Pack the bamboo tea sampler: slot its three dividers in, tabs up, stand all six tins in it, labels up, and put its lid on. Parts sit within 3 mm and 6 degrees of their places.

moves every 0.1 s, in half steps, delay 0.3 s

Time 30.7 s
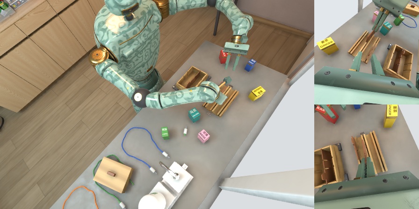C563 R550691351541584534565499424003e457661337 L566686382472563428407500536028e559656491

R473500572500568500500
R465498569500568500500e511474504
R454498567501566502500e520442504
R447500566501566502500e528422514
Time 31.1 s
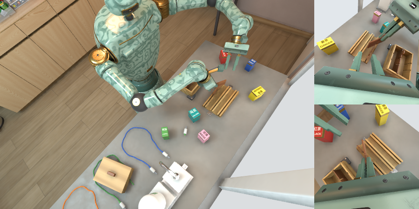C563 R547690366553584512524499403003e453667334 L566686382472563428407500536028e559656491

R440500567501568502500e538412531
R433498566501568502500e544404548
R429498565501566502500e545406561
R434504557501556502500e541422567
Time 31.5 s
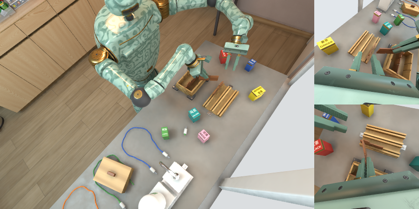C563 R537690380554583486476499403003e456657336 L566685382472563428407500536028e559656491

R453514541499538503500e529448553
R473518523501522502500e518476534
R487512510501510502500e507490515
hold
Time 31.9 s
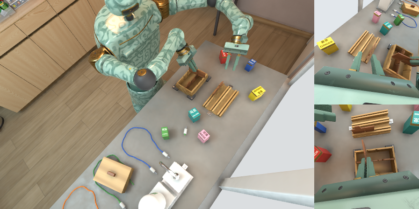C563 R524691392544583465438500421003e465639347 L566686382472563428407500536028e559656491

hold
hold
hold
hold
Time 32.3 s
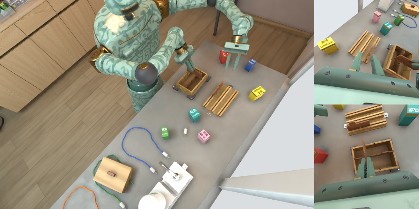C563 R522693394541583463433500426003e467635351 L566685382472563428407500536028e559655491

hold
R503506501501500497500
R504516500e502506499
R503520501e501498502
R500516500502500499500e502498504
R498514501e501498502
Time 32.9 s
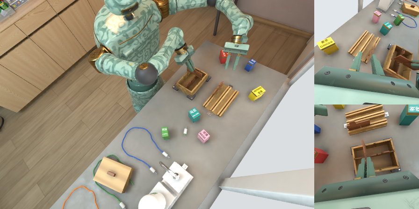C563 R522694394542583463433500426003e467636351 L566685382472563428407500536028e559655491

R498516501e502498504
R500508500
hold
hold
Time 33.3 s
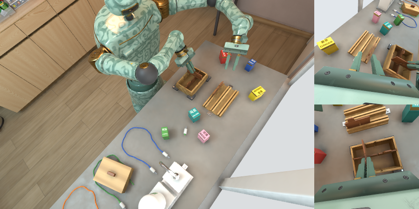C563 R523698394542583464433501426003e467636351 L566685382472563428407500536028e559656491

hold
hold
hold
hold
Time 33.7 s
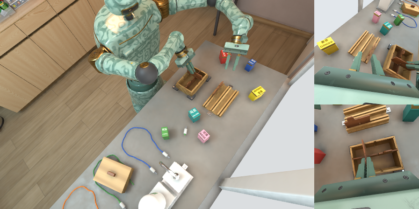C563 R523699394542583464433501426003e467636352 L566686382472563428407500536028e559655491

R498514501
R498528501
R500534500
R500532500e507514506
R498526501e506502508
R498518501e504496509
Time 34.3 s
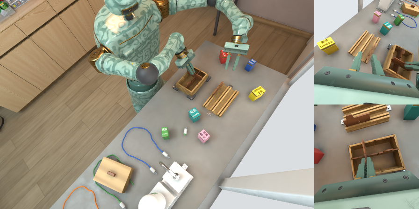C563 R523702394542583464433501426003e468638352 L566685382472563428407500536028e559655491

R498508501
R498502501
hold
hold
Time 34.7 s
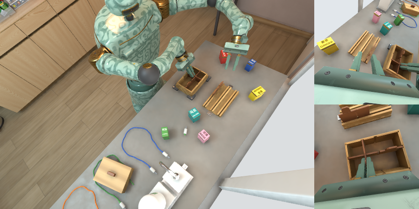C563 R523708394542583464433501426003e469639353 L566685382472563428407500536028e559655491

hold
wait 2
R500502500500500500540
R500502500500500500540
R500500500500500500540
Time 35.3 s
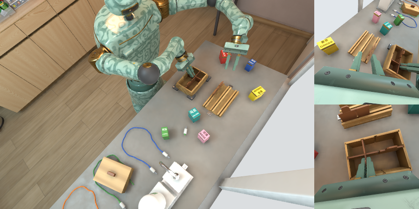C563 R523708394542583464433501426003e469639353 L566685382472563428407500536028e559655491

R498498501500500500530
hold
hold
R499484498 L494502496502504499500
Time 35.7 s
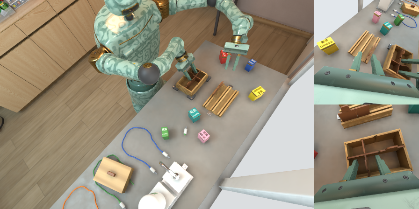C563 R523708394542583464433501426067e469639353 L566685382472563428407500536028e559655491

R498462496 L484508490505508498500
R497444479499490498500 L476516482511514495500
R498438452500474496500 L470524477516520493500
R497450427501458493500 L467526471518524492500
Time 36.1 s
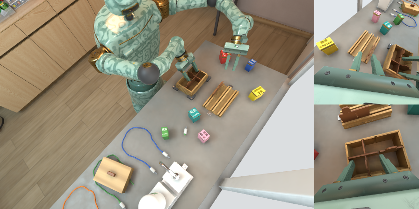C563 R523706394542583464433501426073e469638353 L565686382471564429407500537028e559655490

R496476409500450491500 L467528471519526489500
R494494404499446489500 L471528474518526487500
R494500404499446487500 L476526476517524488500
R494498404499446487500 L482522480513520490500
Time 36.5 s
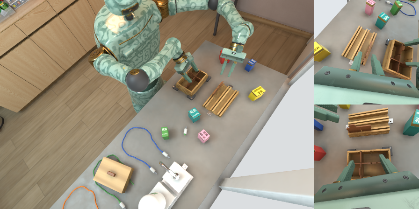C563 R522695383552581474451503413073e459632341 L559691376465573441414500551028e559654481

R494498404499446489500 L488516483509516491500
R493498407499446489500 L493510490506510495500
R493498407499446487500
R493498408499448487500
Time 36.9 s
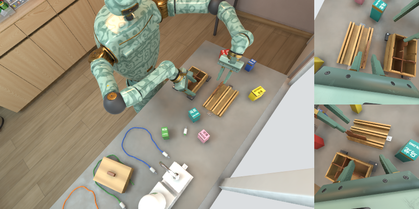C563 R521695362564577495488504401073e435639321 L555696371463582456423500564028e558652468

R493496413497452488500
R494496424498456490500
R495498441499464492500
R495498460499476494500
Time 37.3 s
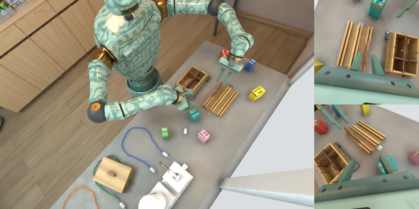C563 R520695342566572520526502404073e415644315 L554698371463583459425500566028e557651464

R497498484
R499498498499496498500
hold
hold
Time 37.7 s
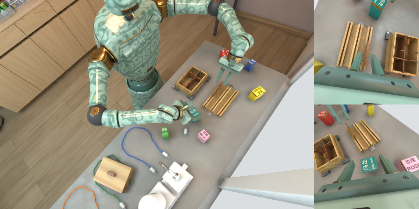C563 R519695331564569533547500412073e412650314 L555698370463583459425500566028e557651464

hold
hold
R498498501
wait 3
L498512501
L498526501501500497500
